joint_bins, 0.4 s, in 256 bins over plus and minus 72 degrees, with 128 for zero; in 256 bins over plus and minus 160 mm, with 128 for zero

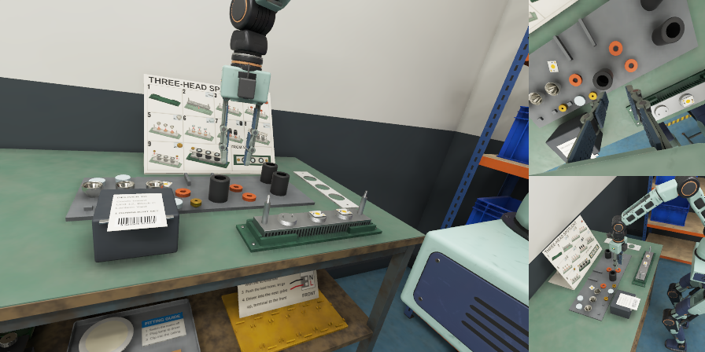R joints -25 35 -5 95 3 50 33, 521 190 133, 1 -1 -100, -24 -97 1, 38. Torso joints 363. Base. Camera -16 397 291, 83 -45 -33, -42 -90 15

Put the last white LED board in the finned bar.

103 145 113 103 116 123 165 67 128 128 128 128
